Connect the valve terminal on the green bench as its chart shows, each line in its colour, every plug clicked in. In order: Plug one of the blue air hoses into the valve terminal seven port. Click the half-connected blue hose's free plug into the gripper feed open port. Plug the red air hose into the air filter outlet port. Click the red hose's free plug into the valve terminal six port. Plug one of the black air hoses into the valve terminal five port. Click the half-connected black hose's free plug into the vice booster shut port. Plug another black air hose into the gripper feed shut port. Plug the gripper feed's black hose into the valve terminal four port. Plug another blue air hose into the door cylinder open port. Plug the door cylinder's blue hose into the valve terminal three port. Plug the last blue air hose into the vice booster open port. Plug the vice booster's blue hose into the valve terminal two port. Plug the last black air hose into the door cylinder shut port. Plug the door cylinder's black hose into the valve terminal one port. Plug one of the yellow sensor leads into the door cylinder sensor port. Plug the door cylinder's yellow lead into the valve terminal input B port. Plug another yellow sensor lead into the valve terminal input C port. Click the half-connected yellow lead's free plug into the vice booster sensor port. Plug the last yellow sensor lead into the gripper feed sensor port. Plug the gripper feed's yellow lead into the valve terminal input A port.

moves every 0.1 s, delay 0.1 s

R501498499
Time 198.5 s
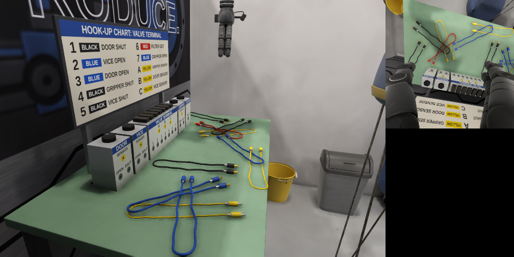C519 R535507530501600499485499401152t500408677i515590678m485590678e634379554

hold
R501499498
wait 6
R501497499t500501500i500499500m500499500
R501493499t500509500i500491500m500491500
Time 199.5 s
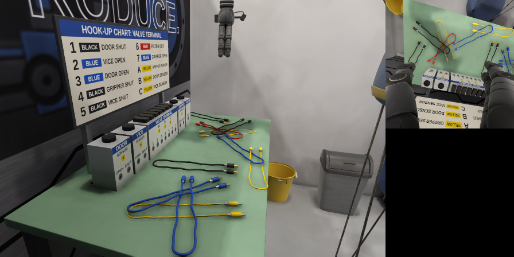C519 R535508530501600499485499401152t500408677i515590678m485590678e634379554

R501490498t500512500i500488500m500488500
R502492498t500511499i500489499m500489499
Rt500508499i500490499m500490499
R501498499t500507500i500489500m500489500
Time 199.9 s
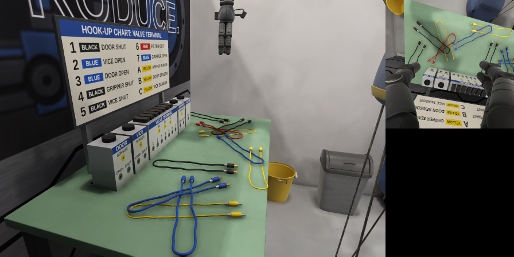C519 R536505530501600499485499401136t500420677i515578678m485578678e635378554

Rt500506500i500488500m500488500
Rt500506500i500488500m500488500
Rt500507500i500488500m500488500
R502497497t500508500i500488500m500488500
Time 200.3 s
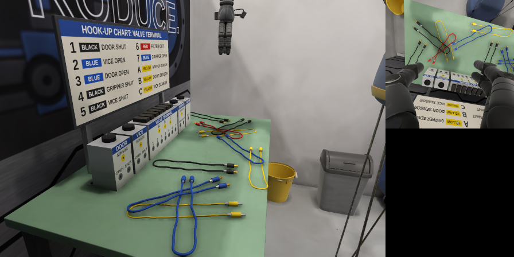C519 R535505530501600499485499401111t500429677i515563678m485563678e635378554

Rt500508500i500488500m500488500
R502497497t500509500i500488499m500488499
Rt500509500i500488493m500488493
Rt500510500i500488488m500488488
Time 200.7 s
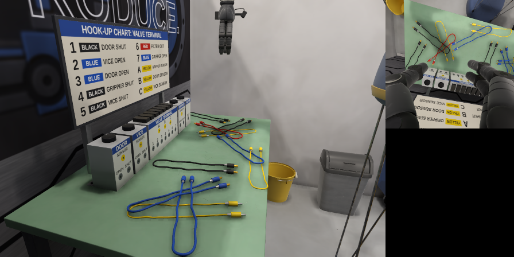C519 R536505529501600499485499401087t500439677i515548677m485548677e635378554

Rt500510500i500487484m500487484
Rt500510498i500489488m500489488
Rt500512491i500490493m500490493
R501494498t500512486i500491498m500491498e499499502
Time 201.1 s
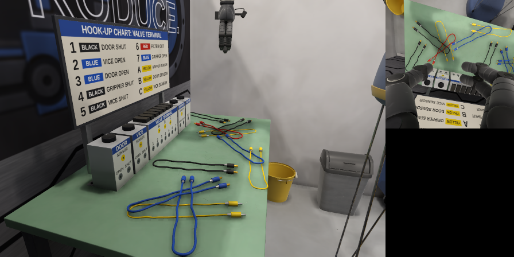C519 R536505529501600499485499401058t500451676i515532661m485532661e635378554

R501487498t500512485i500495500m500495500e499492502
R501479498t500511490i500496500m500496500e499484501
R501473498t500508495e500480500
R501473499t500507498e500480501
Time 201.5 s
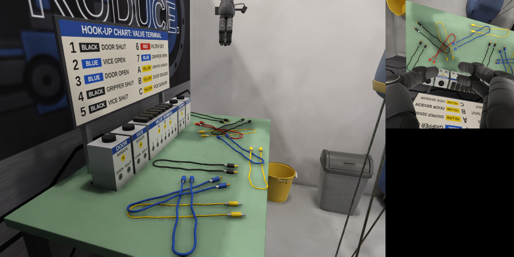C519 R536500529501600499485499401038t500465660i515526660m485526660e635374554

R501475499t500505500e500480501
R501477499t500499500i500499500m500499500e499481501
R501479498t500499499i500498499m500498499e499483502
R501480498t500502498i500495498m500495498e499483502
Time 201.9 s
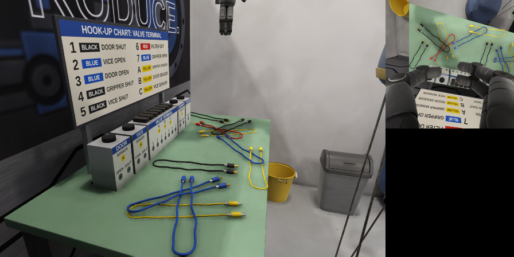C519 R536489529501600499485499401031t500471659i515524660m485524660e636364553

R501482498t500502500i500499500m500499500e498484503
R502488498t500505500i500498500m500498500e497488504
Rt500502501i500503501m500503501
hold
